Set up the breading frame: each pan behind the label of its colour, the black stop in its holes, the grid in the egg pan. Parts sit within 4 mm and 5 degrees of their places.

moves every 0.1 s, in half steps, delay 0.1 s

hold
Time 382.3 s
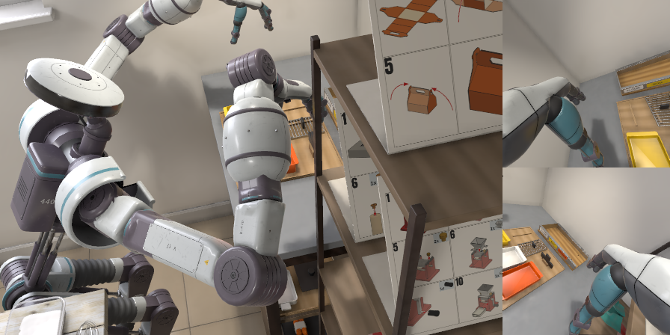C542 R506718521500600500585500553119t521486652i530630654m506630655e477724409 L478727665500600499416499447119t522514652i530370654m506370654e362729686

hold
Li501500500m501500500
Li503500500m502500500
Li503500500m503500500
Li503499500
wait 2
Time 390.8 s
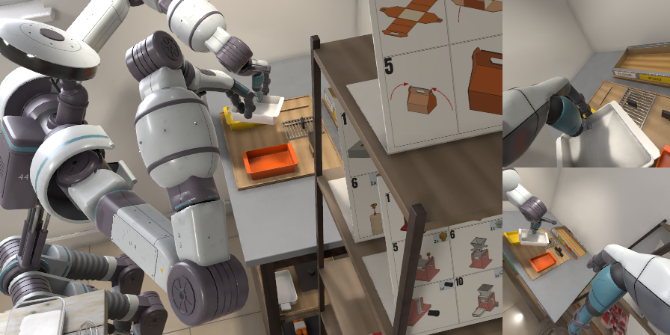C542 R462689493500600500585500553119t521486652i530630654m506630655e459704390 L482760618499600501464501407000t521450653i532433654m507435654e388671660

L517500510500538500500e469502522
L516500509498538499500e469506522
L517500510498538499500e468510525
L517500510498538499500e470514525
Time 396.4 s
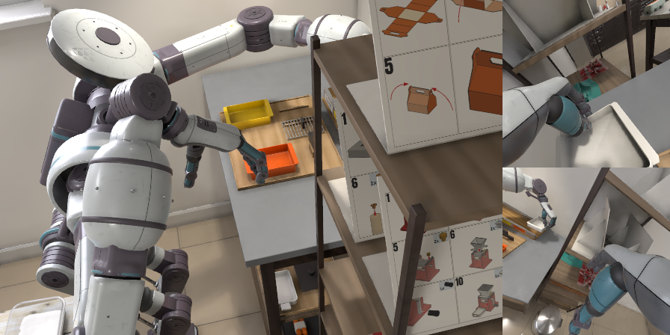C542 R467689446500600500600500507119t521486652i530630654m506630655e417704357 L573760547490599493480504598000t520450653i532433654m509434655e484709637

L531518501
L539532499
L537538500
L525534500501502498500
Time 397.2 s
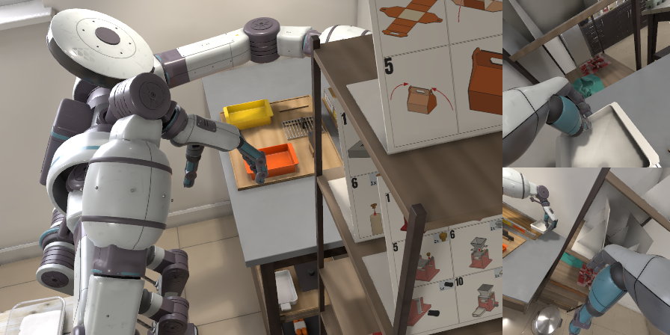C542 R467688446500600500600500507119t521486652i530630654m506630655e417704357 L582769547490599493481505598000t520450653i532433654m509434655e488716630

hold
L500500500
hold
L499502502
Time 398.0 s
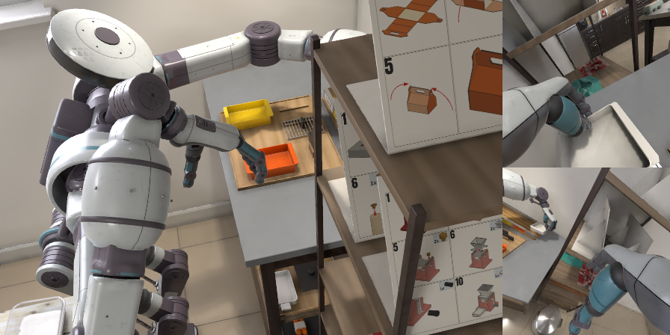C542 R467688446500600500600500507119t521486652i530630654m506630655e417704357 L581773548487599490483508598000t520450653i532433654m509434655e488718629

L504516500501502498500
L504514500500502496500
L500516500501500489500
L496522500503498486500e486500529
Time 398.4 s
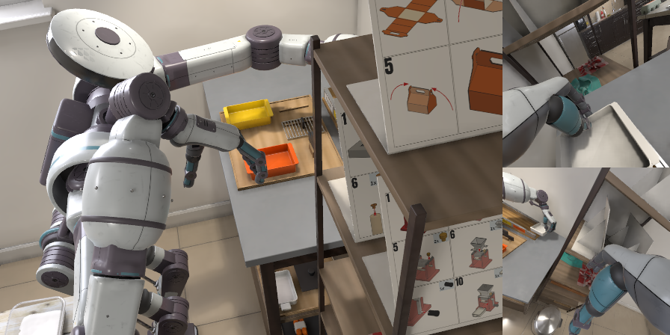C542 R467688446500600500600500507119t521486652i530630654m506630655e417704357 L582777548489599490484509598000t520450653i532433654m509434655e489721628

L493524501502500488500e488500525
L494524499502500492500
L496524500
L498518499
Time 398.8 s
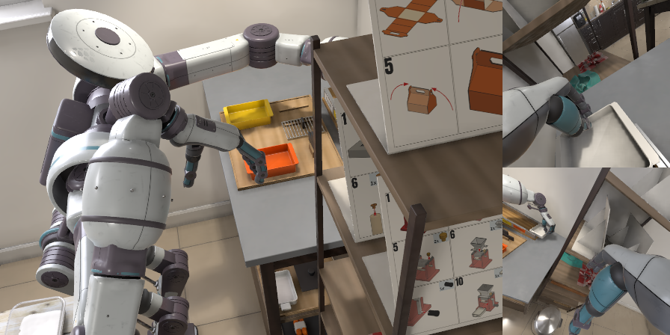C542 R467688446500600500600500507119t521486652i530630654m506630655e418705357 L581783548496600492484508598000t520450653i532433654m509434655e486722632

L498512499
L496508500
L498504503
L503504504
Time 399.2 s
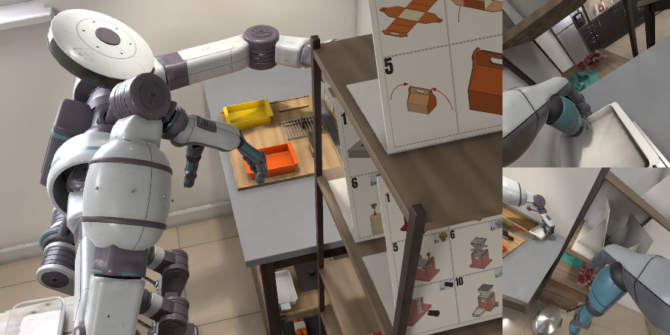C542 R467688446500600500600500507119t521486652i530630654m506630655e418705357 L581785548496600492484508598000t520450653i532433654m509434655e486724633

hold
hold
hold
hold
L496500519
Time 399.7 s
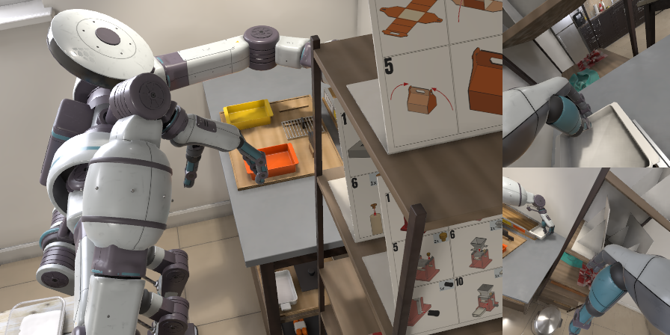C542 R467688446500600500600500507119t521486652i530630654m506630655e418705357 L581785548496600492484508598000t520450653i532433654m509434655e486724633

L494502536503500499500
L490504551e482492533
L489504558504500500500
L490502563
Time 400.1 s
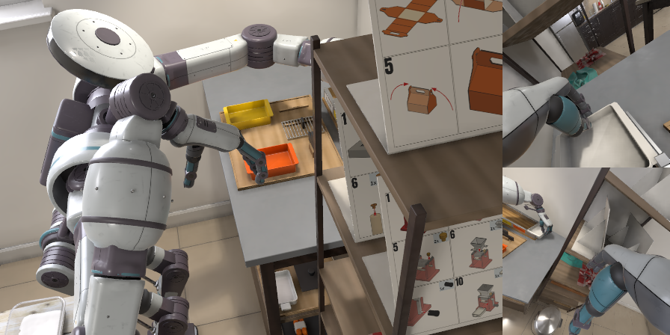C542 R467688446500600500600500507119t521486652i530630654m506630655e417704357 L580786554497600493484506599000t520450653i532433654m509434655e484724637

L487502564503500502500t504463482m498517491
L488500567e478496536
L489500565e479494534
L489498556
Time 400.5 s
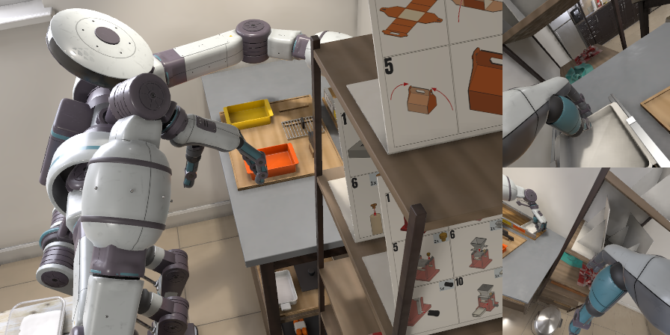C542 R467689446500600500600500507119t521486652i530630654m506630655e417704357 L577786568497600495484504599000t520450653i532433654m505434655e479723645

L492500544502500501500t503472488i498513495m503514493
L495500525t501490497i500505498m502505498
Lt500501500i500499500m499500500
Lm498500500
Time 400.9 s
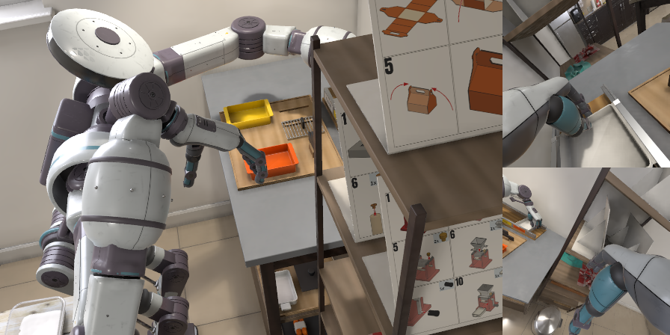C542 R467688446500600500600500507119t521486652i530630654m506630655e417704357 L576787577496600495484504599000t520451653i532433654m507434655e476723650

Lm499499500
Lt500499500i500499500m499499500
Lt500501499i500497499m499497499
Lt500506499i500493500m500492499
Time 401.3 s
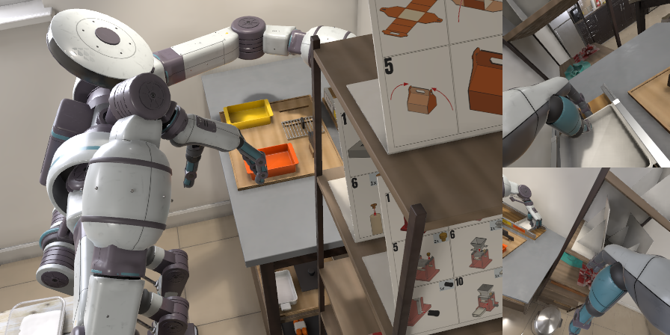C542 R467688446500600500600500507119t521486652i530630654m506630655e417704357 L576786577496600496484504599002t520453654i532431654m504432655e476723649

Lt501507499i501493500m502493499
L500500500t501505500i501496501m503496500
Li501500500m503499500
Li501501500m503500500
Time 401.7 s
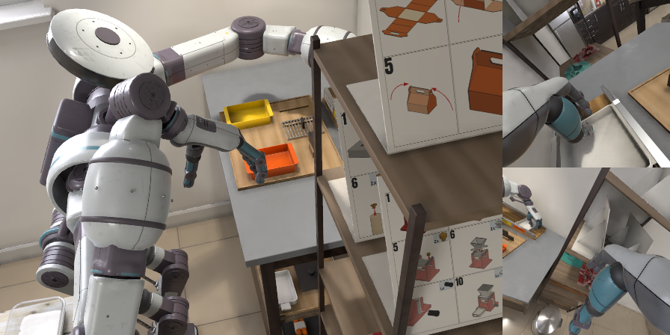C542 R467688446500600500600500507119t521486652i530630654m506630655e417704357 L576786577496600496484503599015t520459653i533424654m507425654e476723649

hold
Lt501499500
hold
L501500503
L499500511500498500500 B500499498
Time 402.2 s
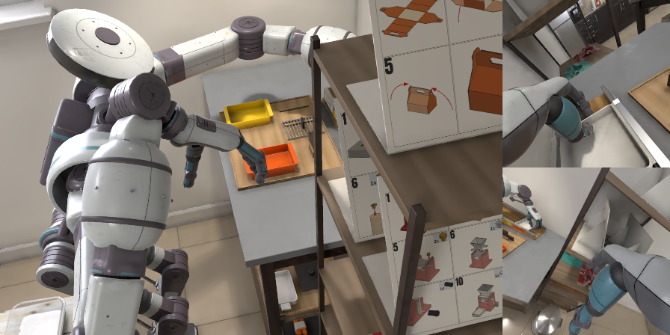C542 R467688446500600500600500507119t521486652i530630654m506630655e417704357 L576786577496600496484503599014t521459653i534425654m509425654e476723649

L498500524 B499498494
L495500538500496500500 B498497489
L492498551500494500500e480494528 B497496485
L488498562500492500500e476492535 B497495482
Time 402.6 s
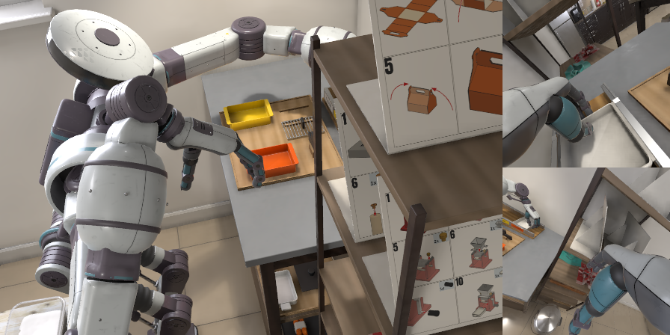C542 R465689443500600500600500505119t521486652i530630654m506630655e414704355 L576787578496600496484504599014t521459653i534425654m509425654e475724649

L489498569500492500500e470496538 B497494480
L489502574500492500500e469500540 B496494479
L490500575500492500500e469498540 B496494479
L490500572500492500500e470500538 B497495480
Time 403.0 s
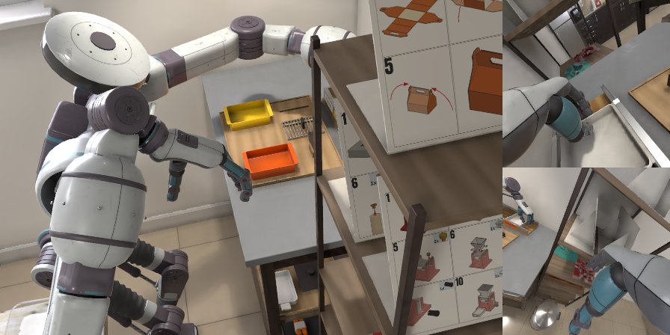C542 R459689435500600500600500499119t521486652i530630654m506630655e403704350 L576787577496600496484504599014t521459653i534425654m509425654e475722649

L492498564500492500500e473498533 B497495482
L493500553500494500500 B497496485
L494502540500496500500 B498496488
L497500526 B499498492
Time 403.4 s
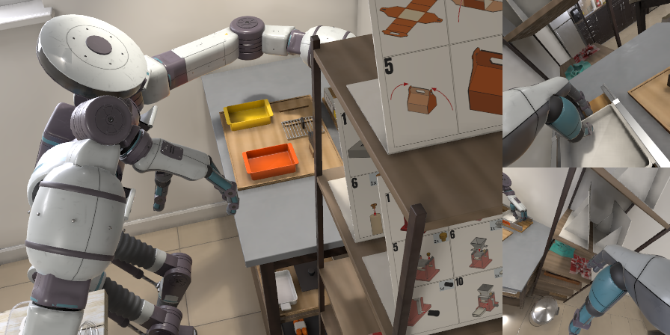C542 R453688428500600500600500494119t521486652i530630654m506630655e393704346 L575786577497600496484504599014t521459653i534425654m509425654e475722648

L500502512
L502502505
hold
hold
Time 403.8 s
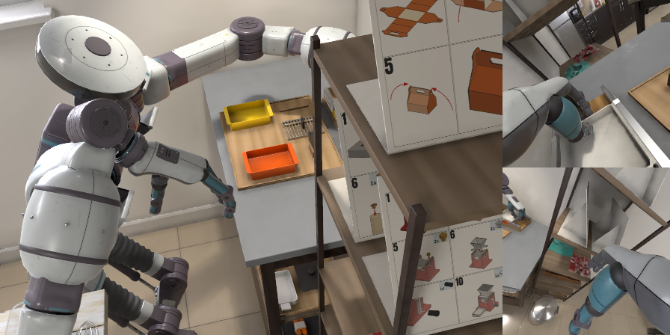C542 R452688427500600500600500493119t521486652i530630654m506630655e390704345 L576787577497600496485504599014t521459653i534425654m509425654e475723647

hold
hold
L500478500
L496456503
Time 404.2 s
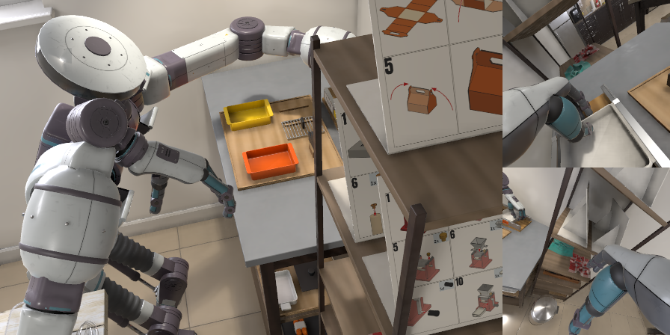C542 R452688427500600500600500493119t521486652i530630654m506630655e390704345 L576786577496600496485504599014t521459653i534425654m509425654e475723647

L478444511
L453450519e462474543
L427468533501500498500e439478564
L409488541e425490573
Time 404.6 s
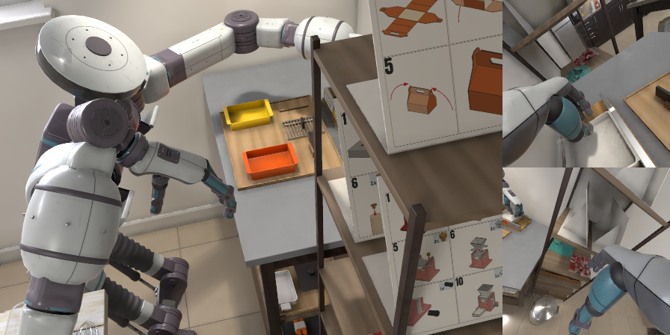C542 R452689427500600500600500493119t521486652i530630654m506630655e390704345 L569776580497600496485503599014t521459653i534425654m509425654e471719652

L401500546e415498574
L401500543499498502500e414498569
L401502543e412498563
L401502543502500501500e411498558
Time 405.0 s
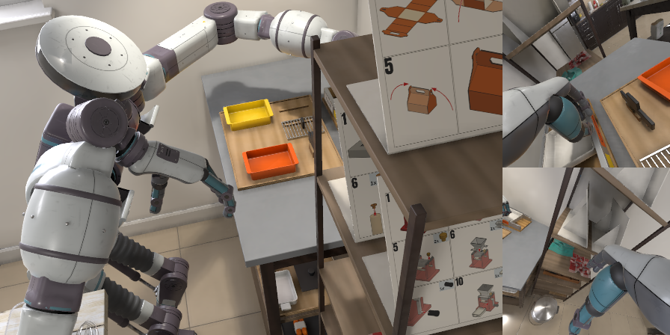C542 R452689427500600500600500493119t521486652i530630654m506630655e390705345 L549775589498600497483503599014t521459653i534425654m509425654e453717667

L401500543e409500552
L401500543e404500549
L401502543499498502500e405496543
L402502544
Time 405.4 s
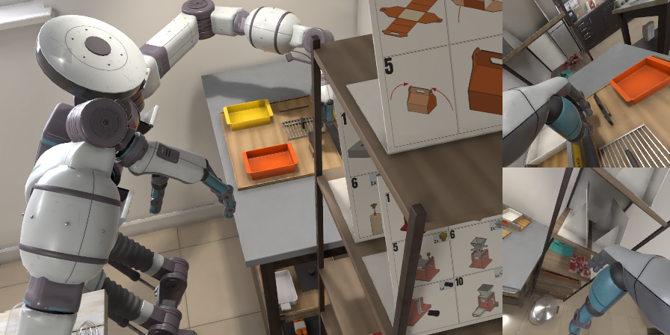C542 R452688427500600500600500493119t521486652i530630654m506630655e390704345 L528775598499600498483502599014t521459653i534425654m509425654e434716679

L401502546502500501500
L400500545
L401500543500500500500
L401500543
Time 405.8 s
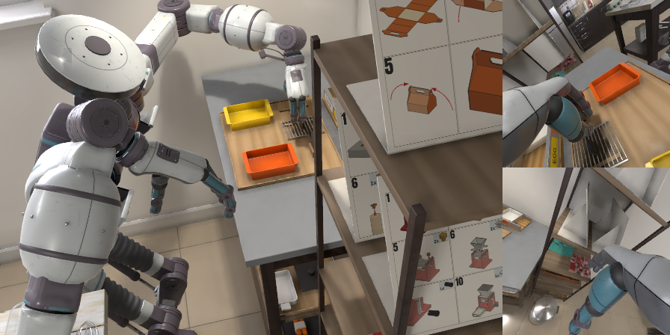C542 R452688427500600500600500493119t521486652i530630654m506630655e390704345 L507775607500600499483501599014t521459653i534425654m509425654e412716686

L401500543
L402502544502500501500e391498510
L408502542e391502506
L415504537e400500499
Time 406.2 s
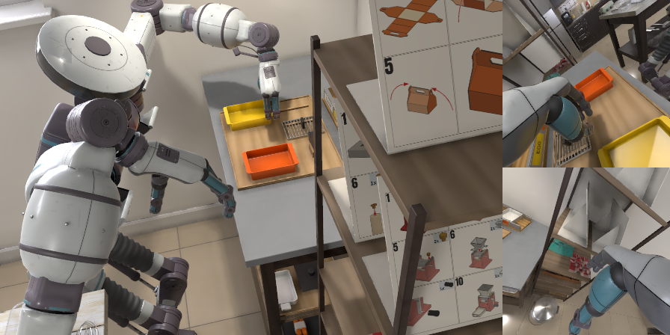C542 R452689427500600500600500493119t521486652i530630654m506630655e390704345 L486775616501600499482501598014t521459653i534425654m509425654e388715689

L430508532501498503500e420500496
L445516524
L463518516
L478522511
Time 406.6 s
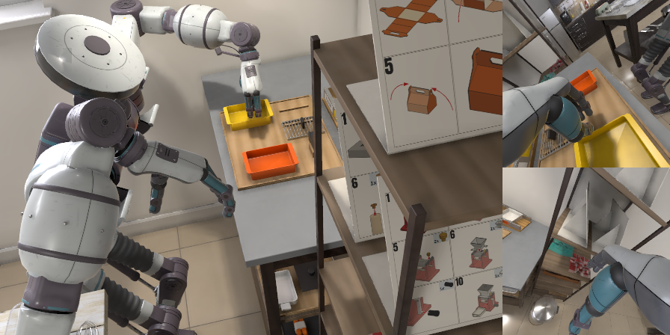C542 R452688427500600500600500493119t521486652i530630654m506630655e390704345 L472777621500600500481500598014t521459653i534425654m509425654e369715689

L491518504
L497512501
hold
hold
